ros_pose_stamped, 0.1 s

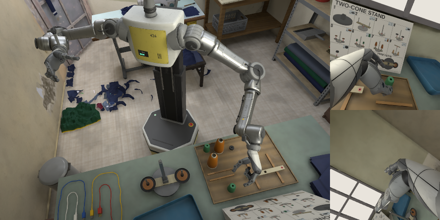R 532 -181 607, 23 97 7, 97 -22 -5, 104, tips 9 -10 133, 25 112 135, 7 113 135, -11 113 131. L 551 632 108, 58 -47 -66, -62 -78 0, 43, tips 12 -10 134, 16 -91 135, 7 -47 81, -11 -43 71. Base. Camera 965 495 1104, -54 -29 -79, -37 92 -9
right_pose: {position: {x: 0.5321, y: -0.1810, z: 0.6069}, orientation: {x: -0.544, y: -0.409, z: -0.562, w: 0.470}}
right_gripper: {position: 0.1037}
right_thumb: {thumb_x: 0.0088, thumb_y: -0.0100, thumb_z: 0.1331}
right_index: {index_x: 0.0249, index_y: 0.1122, index_z: 0.1349}
right_middle: {middle_x: 0.0065, middle_y: 0.1127, middle_z: 0.1353}
right_ring: {ring_x: -0.0114, ring_y: 0.1131, ring_z: 0.1313}
left_pose: {position: {x: 0.5508, y: 0.6316, z: 0.1085}, orientation: {x: 0.860, y: -0.301, z: 0.388, w: 0.138}}
left_gripper: {position: 0.0425}
left_thumb: {thumb_x: 0.0120, thumb_y: -0.0103, thumb_z: 0.1338}
left_index: {index_x: 0.0161, index_y: -0.0911, index_z: 0.1354}
left_middle: {middle_x: 0.0070, middle_y: -0.0470, middle_z: 0.0806}
left_ring: {ring_x: -0.0106, ring_y: -0.0434, ring_z: 0.0709}
base: {forward: 0.0000, left: 0.0000, turn_left: 0.000}

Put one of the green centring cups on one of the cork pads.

right_pose: {position: {x: 0.5323, y: -0.1811, z: 0.6068}, orientation: {x: -0.543, y: -0.409, z: -0.563, w: 0.470}}
left_pose: {position: {x: 0.5489, y: 0.6428, z: 0.0912}, orientation: {x: 0.860, y: -0.297, z: 0.393, w: 0.136}}
left_thumb: {thumb_x: 0.0119, thumb_y: -0.0107, thumb_z: 0.1338}
left_index: {index_x: 0.0161, index_y: -0.0908, index_z: 0.1354}
left_middle: {middle_x: 0.0070, middle_y: -0.0464, middle_z: 0.0802}
left_ring: {ring_x: -0.0106, ring_y: -0.0438, ring_z: 0.0705}
